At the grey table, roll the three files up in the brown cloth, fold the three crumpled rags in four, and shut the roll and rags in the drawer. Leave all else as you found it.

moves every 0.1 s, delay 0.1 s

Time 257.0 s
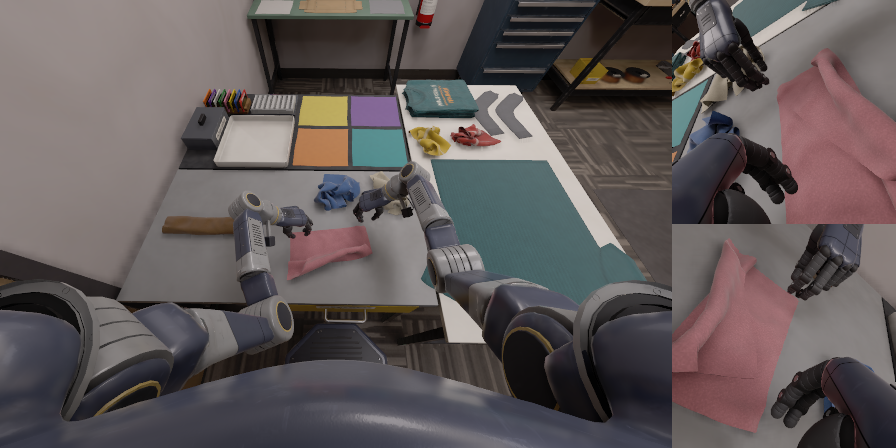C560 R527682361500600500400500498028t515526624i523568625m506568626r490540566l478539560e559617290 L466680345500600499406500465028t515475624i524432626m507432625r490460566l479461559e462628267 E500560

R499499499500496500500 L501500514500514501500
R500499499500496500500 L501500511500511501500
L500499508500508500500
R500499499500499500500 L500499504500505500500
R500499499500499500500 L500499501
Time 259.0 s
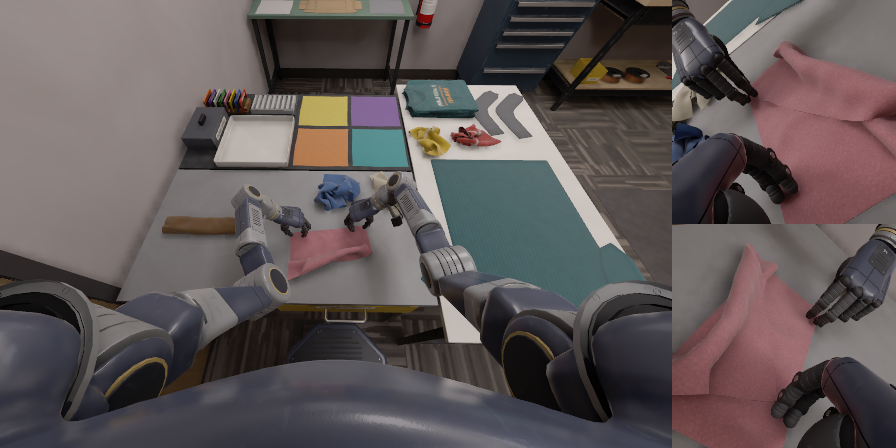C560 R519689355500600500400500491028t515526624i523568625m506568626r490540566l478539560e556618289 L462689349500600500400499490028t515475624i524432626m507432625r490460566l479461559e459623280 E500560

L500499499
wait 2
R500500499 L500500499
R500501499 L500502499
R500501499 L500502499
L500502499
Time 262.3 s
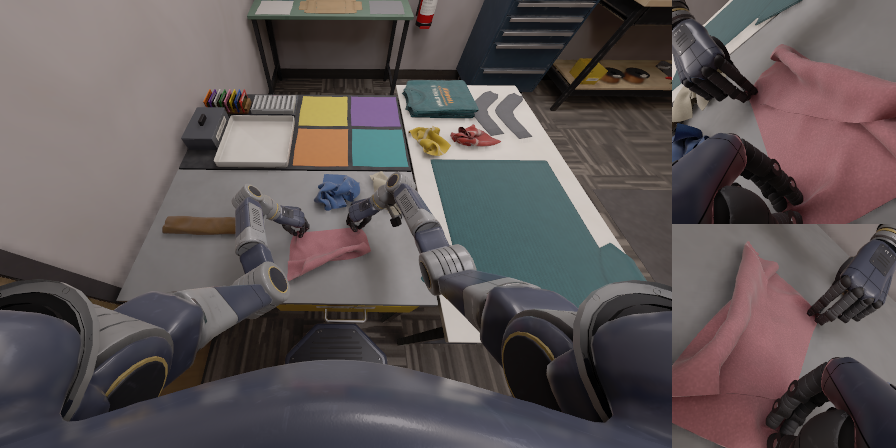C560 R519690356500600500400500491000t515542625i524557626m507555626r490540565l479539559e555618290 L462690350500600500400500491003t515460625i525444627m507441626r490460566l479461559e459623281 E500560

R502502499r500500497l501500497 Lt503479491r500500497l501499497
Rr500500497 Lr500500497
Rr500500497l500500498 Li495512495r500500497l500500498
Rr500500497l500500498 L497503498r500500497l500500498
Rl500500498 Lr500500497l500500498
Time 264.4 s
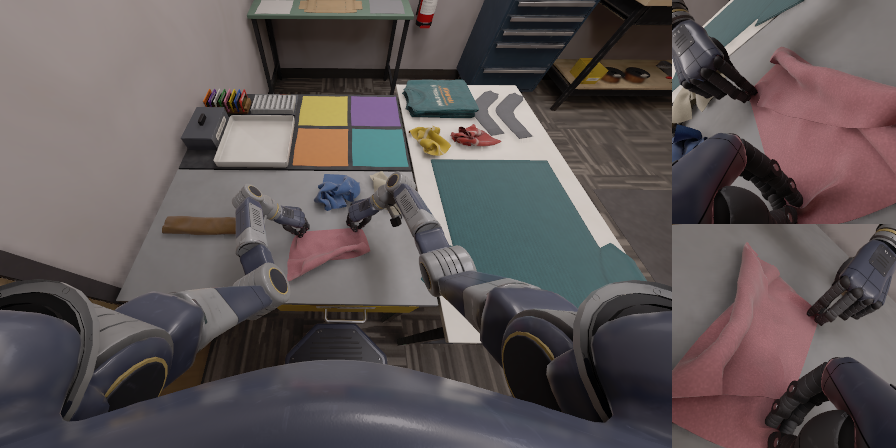C560 R519689355500600500400500491000t515543624i525556626m508555626r490543556l478542551e555619288 L463689349500600500400500491000t513455623i524445626m506442625r489457556l478458551e459623280 E500560

R501483498 L500483498
R502480497501501500500 L500480498501501500500
R502477497502502500500 L501478498502501500500
R503474496504502499500 L502474497503501501500
R504471495505501499500 L503471497504502501500
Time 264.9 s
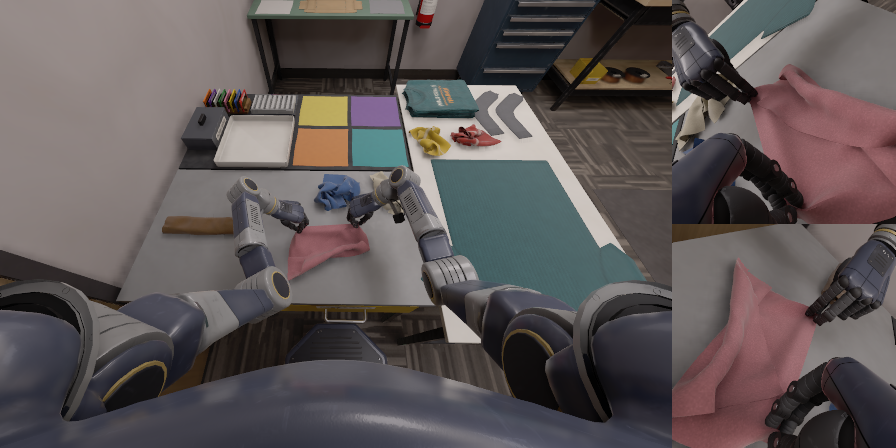C560 R519679354500600502400500493000t515543624i525556626m508555626r490543556l478542551e557621284 L463679349501600502400501493000t514454623i524445626m506442625r489457556l478458551e460624278 E500560

R504469494505501500500 L503470497505502500500
R504468495505502500500 L503469497505501500500
R504469495505502500500 L503469497505501501500e506499498
R504469495505501500500 L504469497505502500500
R503469495505501500500 L504469498505502500500
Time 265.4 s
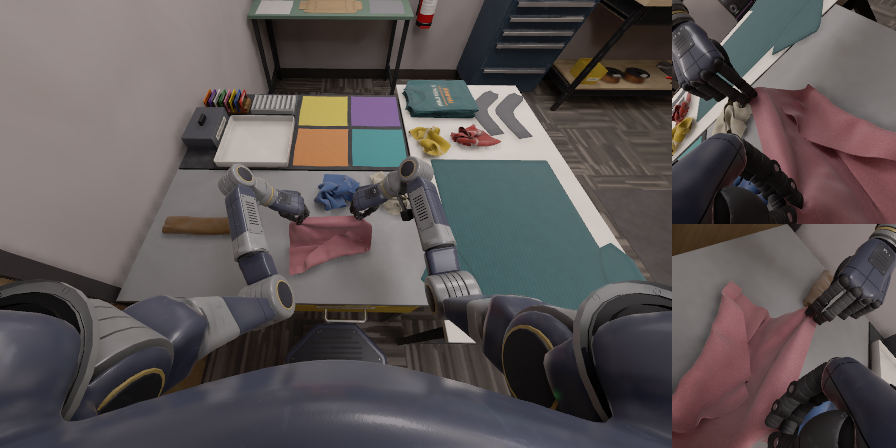C560 R521662353500599512400501496000t515543624i525556626m508555626r490543556l478542551e558625277 L465663349500599512400500496000t514454623i524445626m506442625r489457556l478458551e462625275 E500560

R503469495505501500500 L503469498505501500500
R503469495504501500500 L503469498505501500500
R502469496504501500500 L502469498504501501500
R502468496504501500500 L502469499504501501500
R502469496504501500500 L502469499504501500500
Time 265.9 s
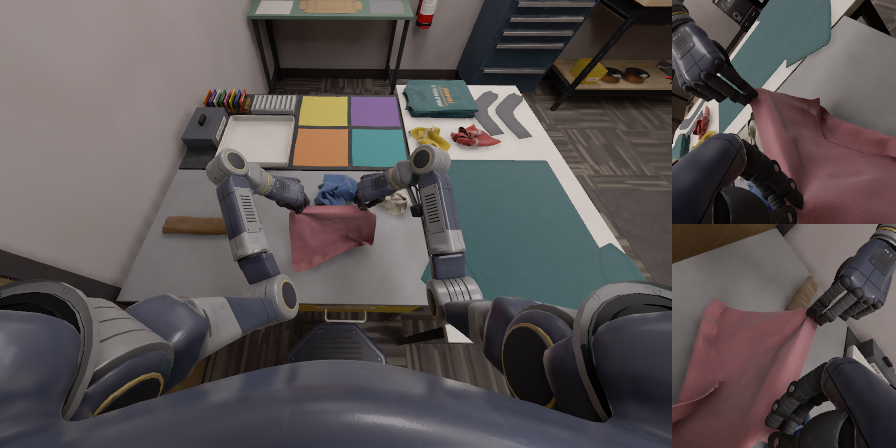C560 R522645351500598521400501498000t515543624i525556626m508555626r490543556l478542551e559626276 L467645348500598521400500498000t514454623i524446626m506443625r489457556l478458551e464624276 E500560

R501469496504501500500 L502469499504501500500e507493511
R501469496504500500500 L502468499504500500500e508492512
R502469497504500500500 L502468499504500500500e499495511
R502469497504501500500 L502469499505501500500e480501509
R502469496504501500500 L501469499505501500500e467503509
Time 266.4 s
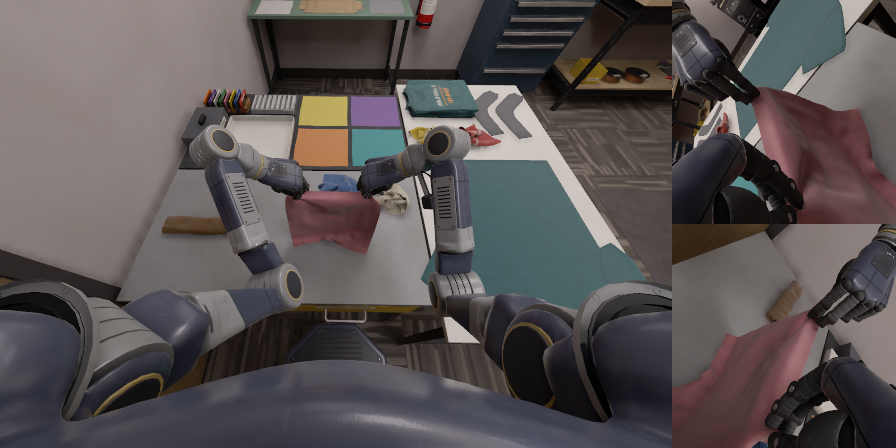C560 R523628349501596529400501499000t515543624i525556626m508555626r490543556l478542551e560624279 L469628349500596529400500499000t514454623i524446626m506443625r489457556l478458551e466621281 E500560

R501469496504500500500 L501470498504501500500e466501511
R501472496504500500500 L501473498503501500500e472498512
R501477496503501500500 L502477499503500500500e479496511
R501483498502501500500 L502484499e486496508
R501490498501500500500 L501490498501501499500e491497505
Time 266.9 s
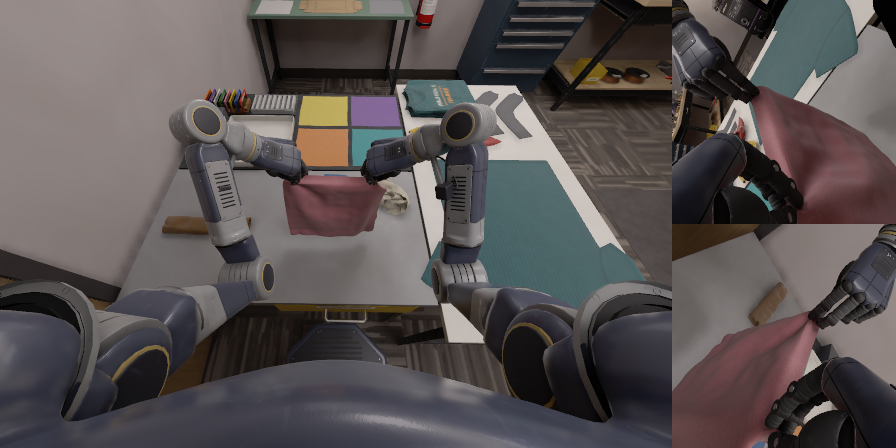C560 R524612348501593536400501501000t515543624i525556626m508555626r490543556l478542551e561620285 L470612349500593537400499501000t514454623i524446626m506443625r489457556l478458551e451621287 E500560

R500495498
R500498499
hold
hold
hold
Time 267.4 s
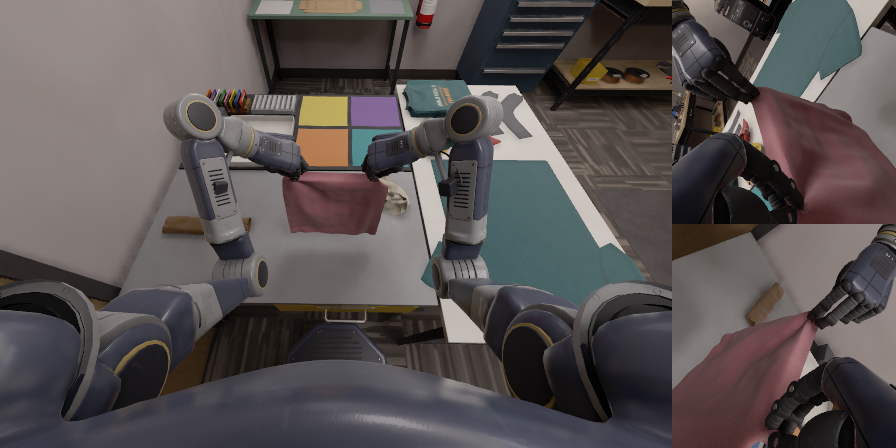C560 R524609348501593537400501501000t515543624i525556626m508555626r490543556l478542551e561619287 L470610349501593537400500502000t514454623i524446626m506443625r489457556l478458551e448620288 E500560

hold
hold
hold
hold
hold
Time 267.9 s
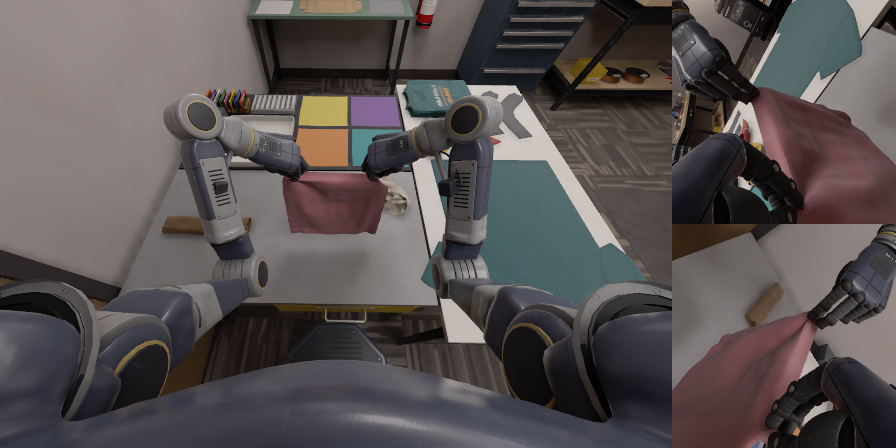C560 R524609348501593537400501501000t515543624i525556626m508555626r490543556l478542551e561619287 L470610349501593537400500502000t514454623i524446626m506443625r489457556l478458551e448620288 E500560

hold
hold
hold
hold
hold
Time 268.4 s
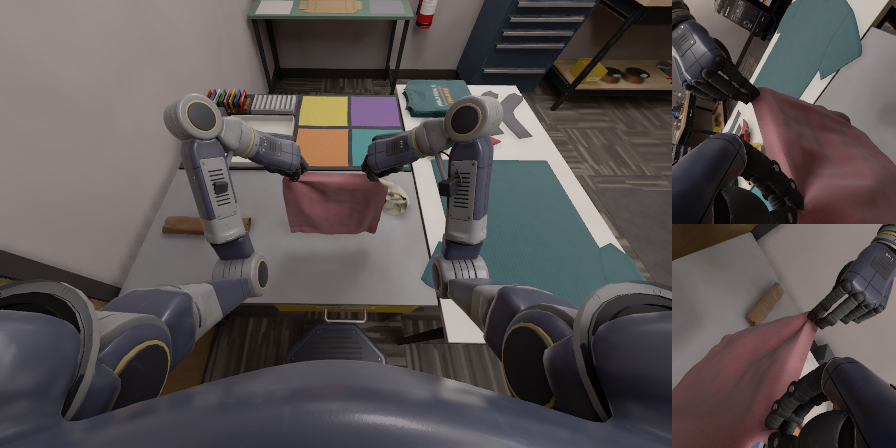C560 R524609348501593537400501501000t515543624i525556626m508555626r490543556l478542551e561619286 L470610349501593537400500502000t514454623i524446626m506443625r489457556l478458551e448620288 E500560

hold
hold
hold
hold
hold
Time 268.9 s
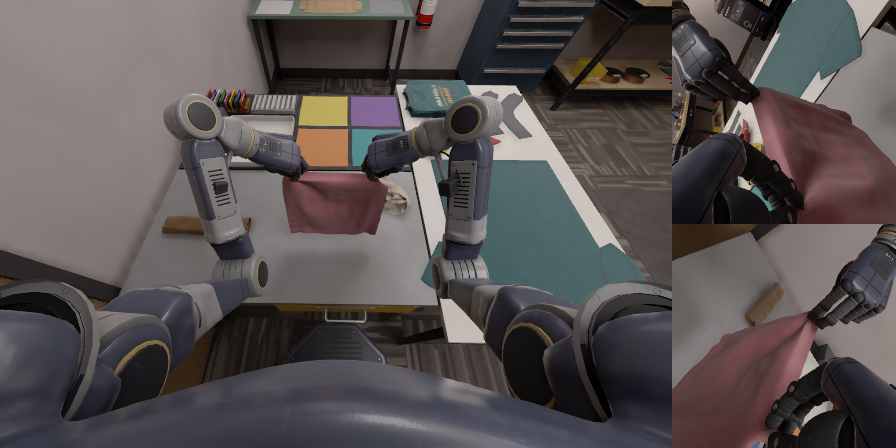C560 R524609348501593537400501501000t515543624i525556626m508555626r490543556l478542551e561619286 L470610349501593537400500502000t514454623i524446626m506443625r489457556l478458551e448620288 E500560

R500500501 L500499502
R500500505 L500500506
R500501511 L500501511
R500502516 L500502515
R500503519501500501500 L501503519
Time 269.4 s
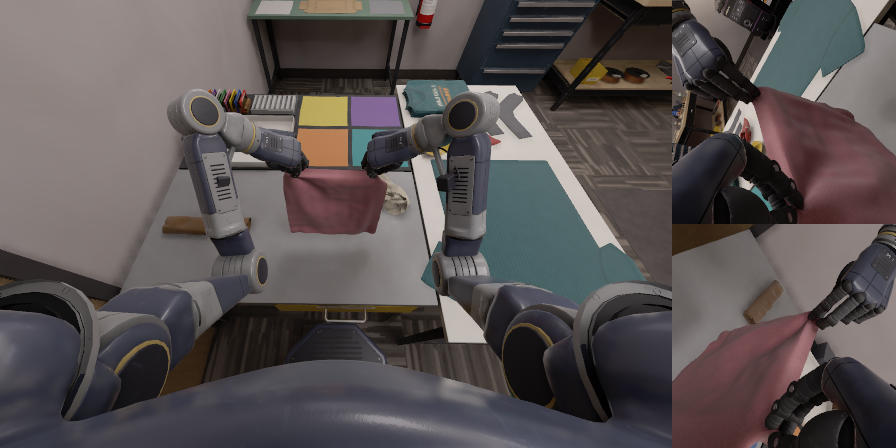C560 R524610352501593537400501501000t515543624i525556626m508555626r490543556l478542551e561618288 L470610353501593537400500502000t514454623i524446626m506443625r489457556l478458551e448619289 E500560

R500504520 L501503521
R500506518500500500500 L501506517
R500509514 L500509513500499501500
R500513507499500500500 L500513507
R500517500499500500500 L500517500499500500500
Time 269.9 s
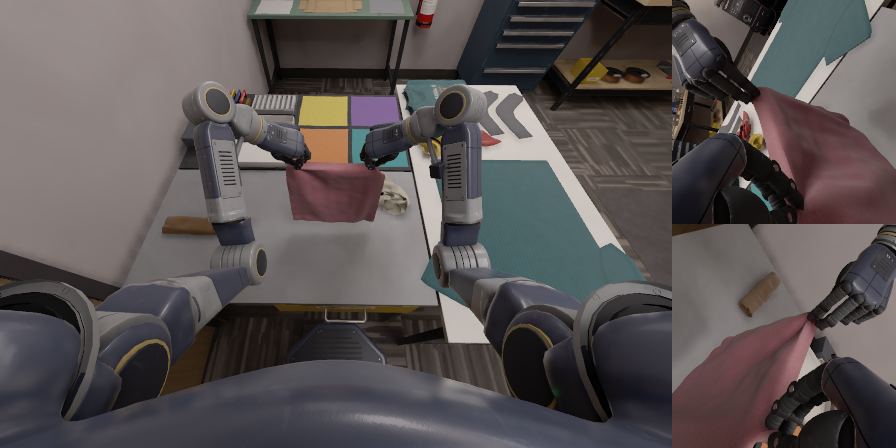C560 R524614362500593537400500501000t515543624i525556626m508555626r490543556l478542551e561616291 L471614362500593536400499501000t514454623i524446626m506443625r489457556l478458551e448616293 E500560

R500519494499500500500 L500519494498500500500
R500519490499500500500 L500519490
R500518486498500500500 L500518486499500500500
R500516483 L500516483498500500500
R500515481499500500500 L500515481
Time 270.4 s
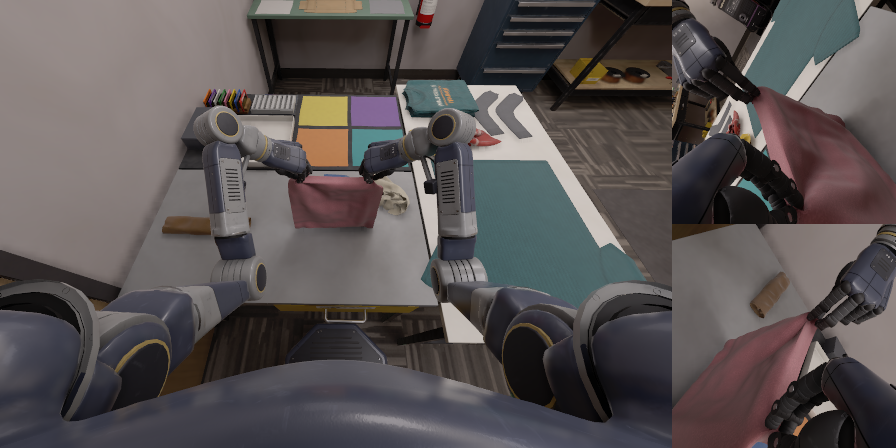C560 R524625357500594533400500501000t515543624i525556626m508555626r490543556l478542551e561620285 L471625358500594534400499501000t514455623i524446626m506443625r489457556l478458551e448621286 E500560

R500515480498500500500 L500515480499500500500
R500514480 L499514480498500500500
R500514480499500499500 L499513480
R500513480498500499500 L500513480498500500500
R500512479498500500500 L500513479
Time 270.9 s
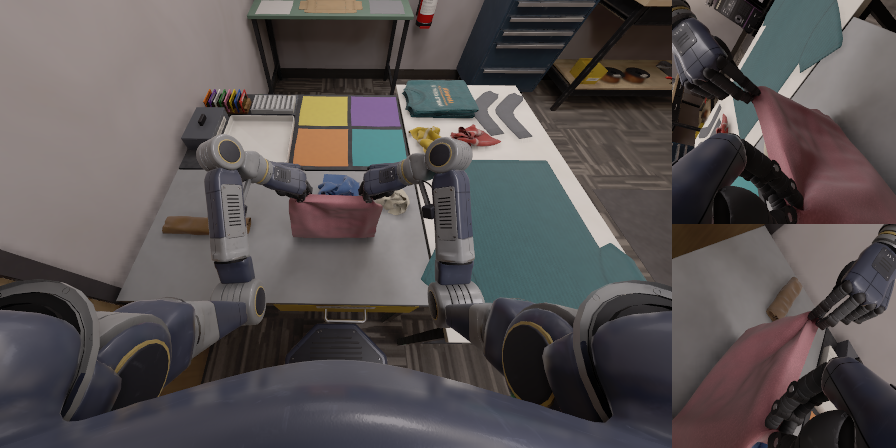C560 R524633347501595531400500501000t515543624i525556626m508555626r490543556l478542551e559626274 L470633347500595531400499501000t514455623i524446626m506443625r489457556l478458551e447627275 E500560

R500512479 L500512478
R500512478499500500500 L500512478499501500500
R500512478 L500512479498501500500
R500512479498500500500 L500512479
R500512479 L500512479499500500500
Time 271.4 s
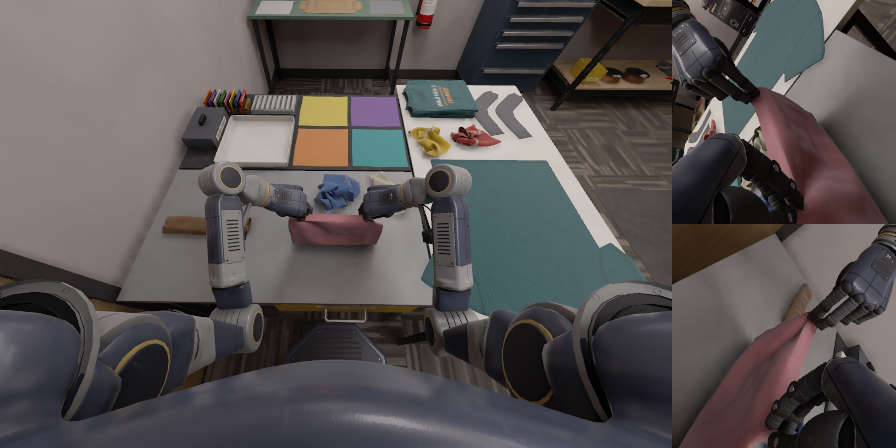C560 R524640335500596529400500501000t515543624i525556626m508555626r490543556l478542551e556631262 L470640336500596529400499501000t514455623i524446626m506443625r489457556l478458551e446631264 E500560

R500512478 L500512478499500500500
R500512478499500500500 L500511478499500500500
R500511478498500500500 L500511478499500500500
R500511478 L499511478498500500500
R500511478499500499500 L499511478
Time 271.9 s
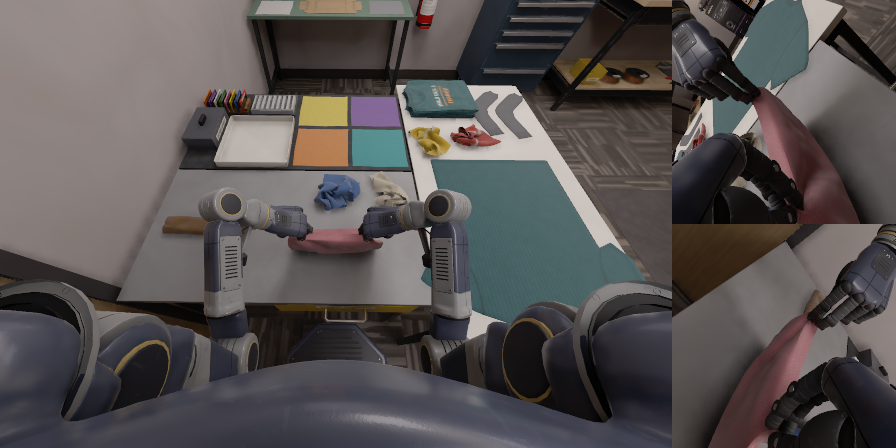C560 R524647324500596527400500501000t515543624i525556626m508555626r490543556l478542551e552632248 L470647324500596527400500501000t514455623i524446626m506443625r489457556l478458551e446632250 E500560

R500511479499500499500 L500511478
R500511479499500500500 L500511479499500500500
R500510480 L500510480
R500508483499500500500 L500508483
R500506488 L500506488499500500500
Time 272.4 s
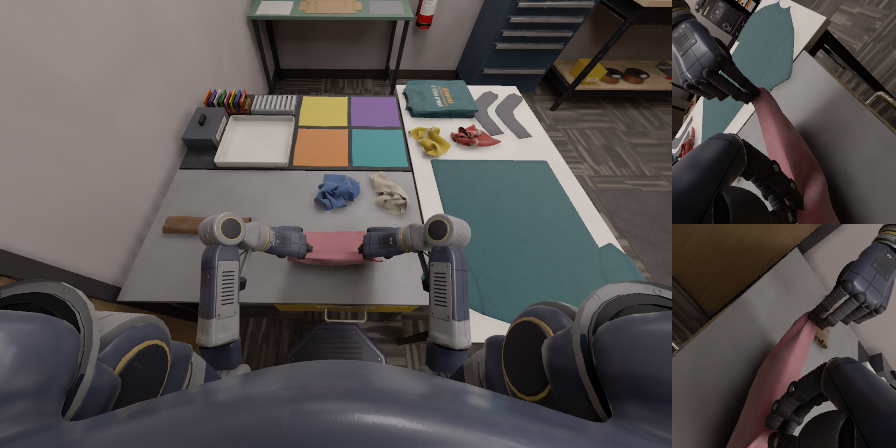C560 R524653313500597525400500501000t515543624i525556626m508555626r490543556l478542551e547632235 L470653313500597525400500501000t514455623i524446626m506443625r489457556l478458551e445632236 E500560

R500503493 L500504493
R500501496
L500500498
hold
hold
R500500499
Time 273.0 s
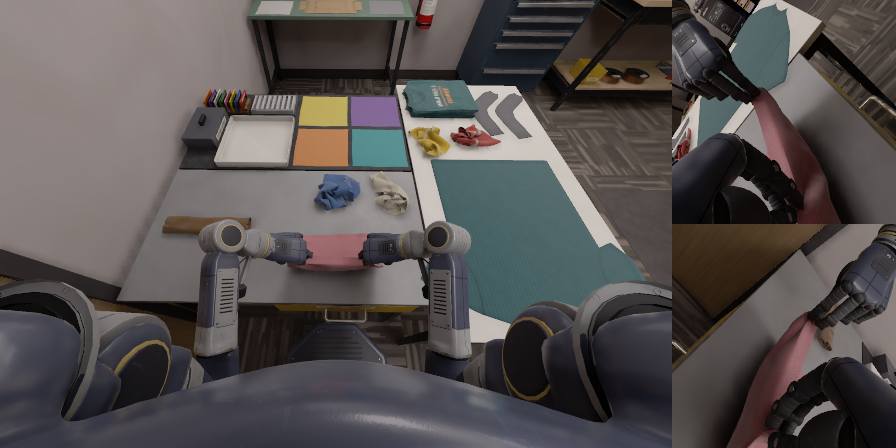C560 R524654310500597525400500501000t515543624i525556626m508555626r490543556l478542551e546631231 L470654311500597524400500501000t514455623i524446626m506443625r489457556l478458551e444631232 E500560

hold
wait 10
R500501499 L500501499
R500504500 L500504500
R500507502 L499507501
R499509504499499500500 L499509503500499500500
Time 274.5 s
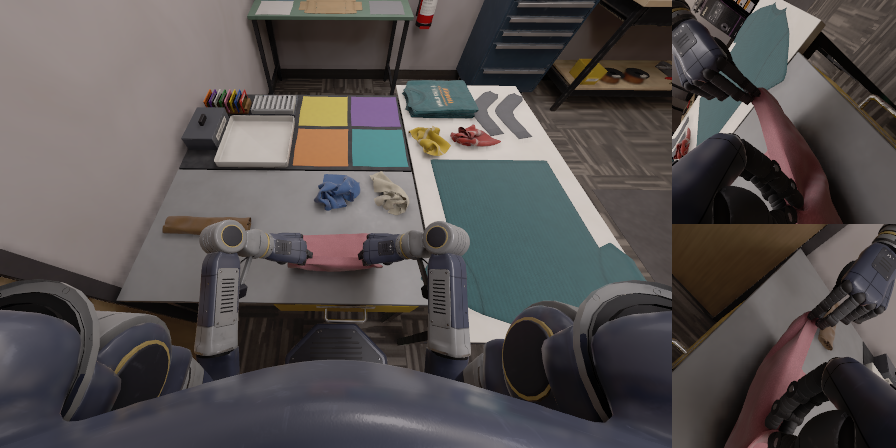C560 R524656311500597525400500501000t515543624i525556626m508555626r490543556l478542551e546631231 L470656311500597524400500501000t514455623i524446626m506443625r489457556l478458551e444631232 E500560

R499509508 L499509507499499499500
R499508511499500500500 L499508510
R499507513498500500500 L499507513498500500500
R499505515498499500500 L499506514498499500500
R499505516498499500500 L499505514498499500500
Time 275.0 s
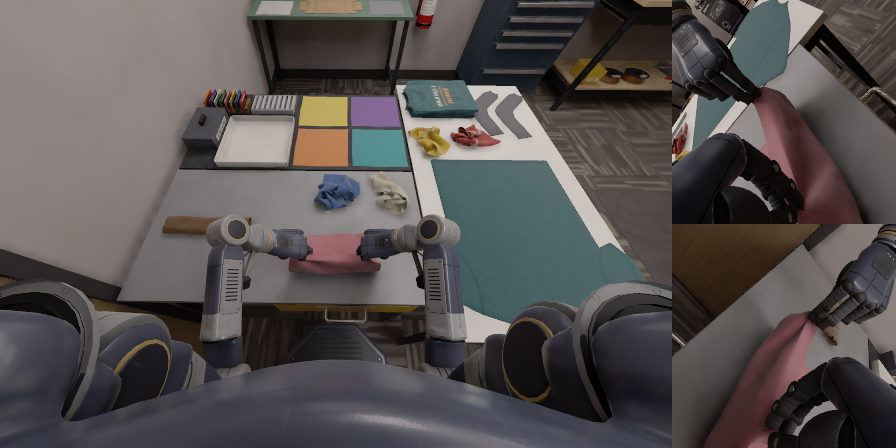C560 R523661317500598522400500500000t515543624i525556626m508555626r490543556l478542551e548632236 L470661317500598521400500500000t514455623i524446626m506443625r489457556l478458551e445632237 E500560

R499504516498500500500 L499504515
R499504516498500500500 L499504515499500500500
R499504516 L499504515498500500500
R499504516499500500500 L499504515
R499505515498500500500 L499504515499499500500
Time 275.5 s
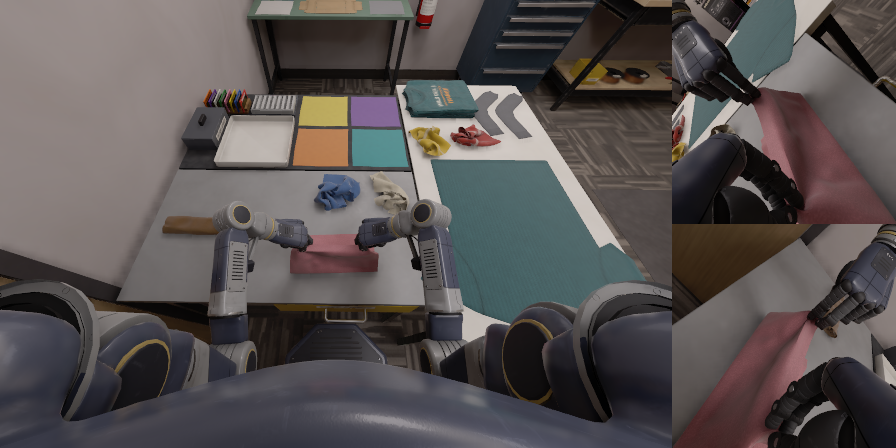C560 R523663326500598518400500499000t515543624i525556626m508555626r490543556l478542551e552633247 L469663325500598518400500500000t514455623i524446626m506443625r489457556l478458551e445633246 E500560

R500506515498499500500 L499506514498499500500
R499507514499499500500 L499507513
R499508513499500500500 L498508513498500500500
R499509513498500500500 L498509512498500500500
R499510513498500500500 L499511511498499500500
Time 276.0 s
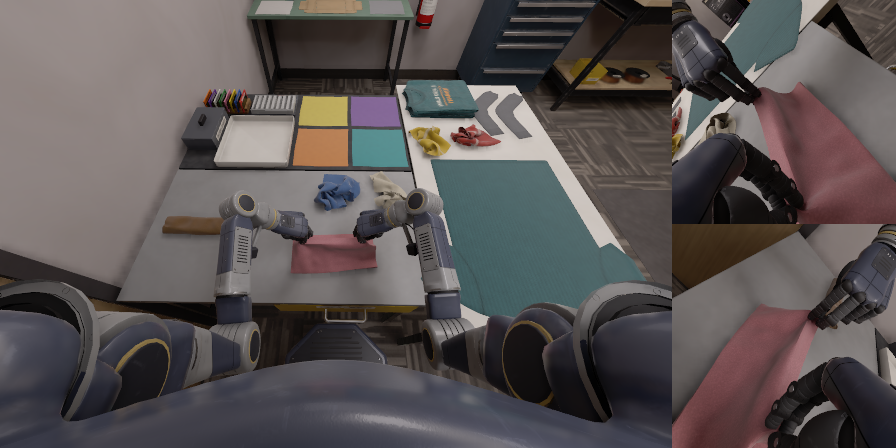C560 R522668334500599514400500499000t515543624i525556626m508555626r490543556l478542551e554632256 L468668333500599514400501499000t514455623i524446626m506443625r489457556l478458551e446632255 E500560

R499511512498500500500 L499512511498499500500
R499512511498499500500 L499511511498500500500
R499512511498499500500 L499511510498500500500
R500512510498500500500 L499512510498500500500
R500513509498500500500 L499513509498500500500
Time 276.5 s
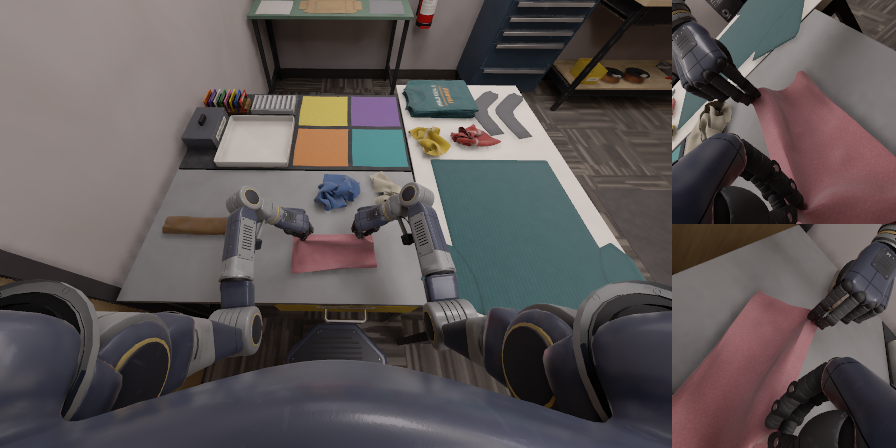C560 R522675341500600509400500498000t515543624i525556626m508555626r490543556l478542551e556630265 L468675339500600509400501498000t514455623i524446626m506443625r489457556l478458551e446631262 E500560

R499514509498500500500 L500514508498499500500
R500514508497500500500 L500514507497499500500
R500514507497500500500 L499515506497500501500
R500514506498500500500 L499515506498500501500
R500513504498500500500 L500513505498500500500
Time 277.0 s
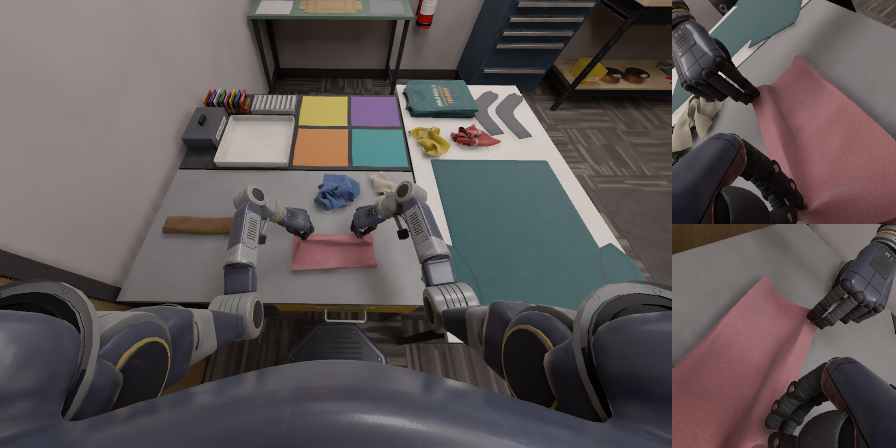C560 R522683346500600503400500497000t515543624i525556626m508555626r490543556l478542551e557627272 L468683344500600504400500498000t514455623i524446626m506443625r489457556l478458551e446629269 E500560

R500512503498500500500 L500511502498500500500
R500508502499500500500 L500508502499500500500
R500504500499500500500 L500505501499500500500
R500502499
hold
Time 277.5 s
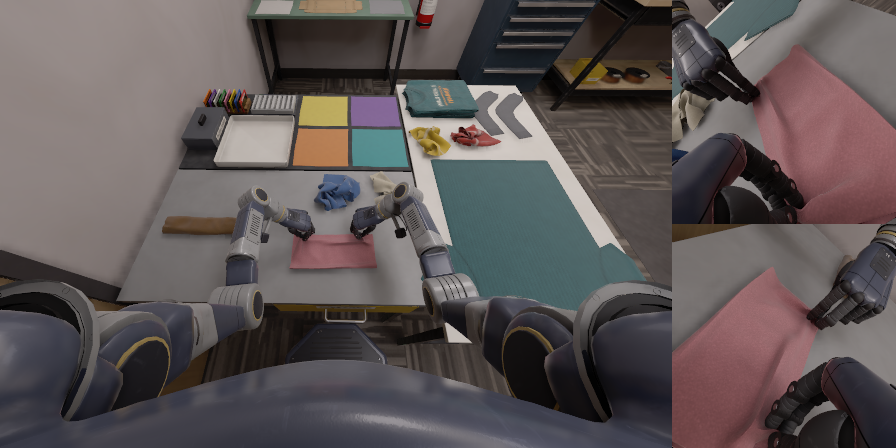C560 R522688347500600500400500497000t515543624i525555626m508555626r490543556l478542551e557625277 L468688345500600500400500498000t513455623i524446626m506443625r489457556l478458551e446628273 E500560

hold
R500500500 L500501500
R500501500500501500500 L500502502500501500500
R500502500 L500502503
R500502500500501500500 L499502502500501500500
L499501501
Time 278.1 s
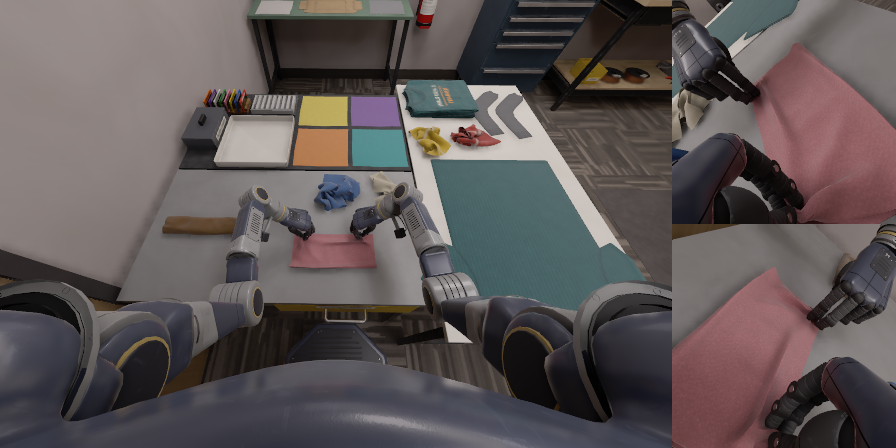C560 R522689347500600500400500498000t515543624i525555626m508555626r490543556l478542551e557625277 L468689346500600500400500498000t514455623i524446626m506443625r489457556l478458551e446627275 E500560

hold
hold
hold
R501500499t502516493i497492497m498491496r500500501l500500501 Lt503487494i498510496m499506497r500500501l500500501
R502500499t501503498i498500499m498500498r500500503 L499500499t502500499i499500499m500499499
Rt500488500i499509500m499510500r500498507l501498505 L498500499t502515501i499489499m500492500r500502505l501501504
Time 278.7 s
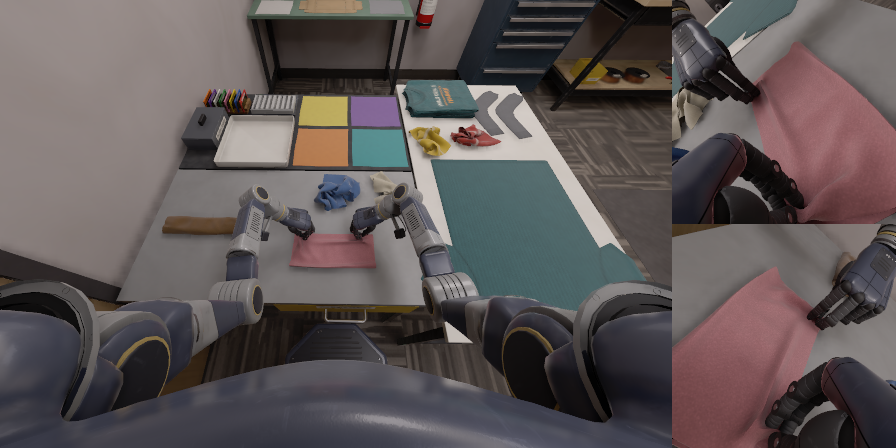C560 R522689348500600500400500499000t515543624i524556626m507555626r490543556l478542551e557625277 L468689347500600500400500499000t514455623i525446626m506443625r490457556l478458551e446627276 E500560

R502499499t501483500i500512500m499513500r500497508l501498508 L498499499t502519502i500487500m500489501r500503508l501502505
R503499499t500483500i501511500m500512500r500498506 L498499499t501519501i500487500m500491501
Rt500491500i500505500m500505500r500499503l500499504 L498499499t500509500i500494500r500501505
R502500499t500497500r500500502 Ll500500502
R502500499 L498499499
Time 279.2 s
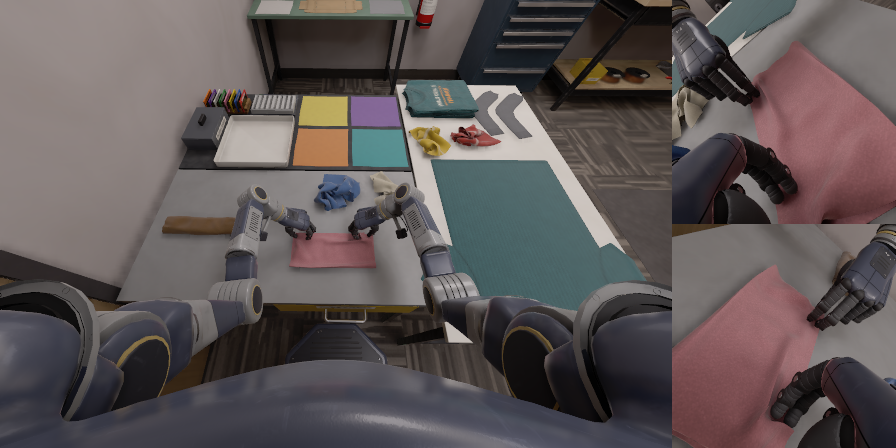C560 R523689347500600500400500499029t515525624i524568625m506569625r490540565l479539560e557625277 L466689347500600500400500499029t515475624i524431625m506432625r490460565l478460557e445627276 E500560

R502499500 L498500499l500500502
R502499500 L498500499
R502499499 L498499499
R502499499 L498499499t500498500i500501500m500501500l501501501
Lt500493499i499503499m500503499r500499498l501501499
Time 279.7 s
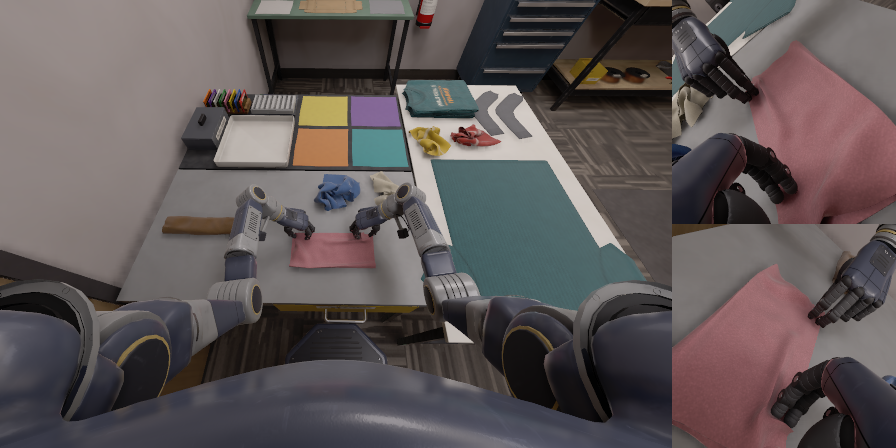C560 R524689348500600500400500499029t515525624i523568625m506568625r490540566l478539560e557625277 L465689347500600500400500499029t515475624i524431625m506431625r490460566l478460559e445627276 E500560

Lt500492499i499504499m500504499r500500497l501500497
hold
Lt500499500r500500497l501500497
Lr500500497l500500498
Lt500502501i501500501r500499498l500499498
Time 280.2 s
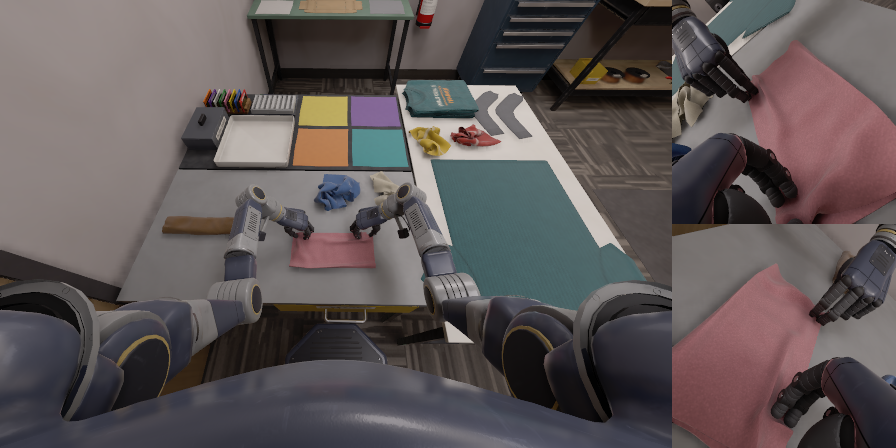C560 R524689348500600500400500499029t515525624i523568625m506568625r490540566l478539560e557625277 L465689347500600500400500499018t515468623i523435624m506435624r490460562l479460556e445627276 E500560

Rt500498500i500503500m500503500 Lt500502501m500500501
R500498499 L500498499t500503501i500498501m500498501r500499501l500500501
R500496499m500502500 L500496499t500506500i500496500m500496501r500500502
R501493499 L500494499t500507500i500495500m500494500
R501491498 L499491499i500496500r500500502l500500502
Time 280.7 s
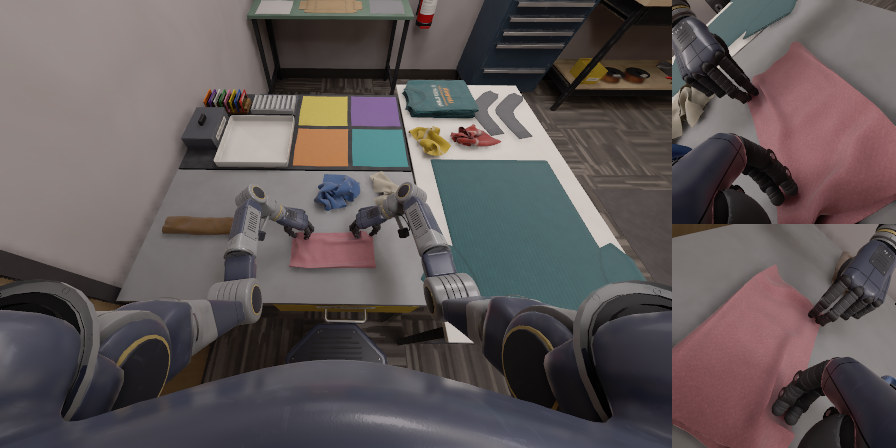C560 R524688348500600500400500499033t515523624i523571625m507571625r490540566l478539560e557625277 L465688347500600500400500499026t515473624i524432625m506432625r490460562l478460556e445627275 E500560

R500489498 L500488498r500500502
R499488499 L500487496r500500502l500500502
R498487500500501500500 L502487494r500500502l500500502
R496486502 L504487492500501499500r500500502
R494486502 L506486490
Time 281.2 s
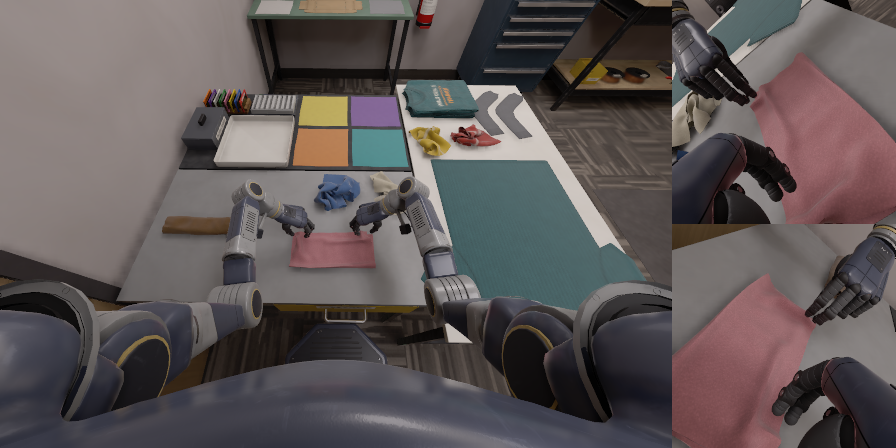C560 R524682348500600500400500500033t515523624i523571625m507571625r490540566l478539560e558626276 L466682345500600500400500499033t515477624i523429625m506429625r490460565l478460559e445627274 E500560

R493486502e503498505 L508486488500501500500l501501501
R493487502500501500500 L508487488
R494488502 L506489490
R495491501 L504492492499501500500
R497495501 L502495495
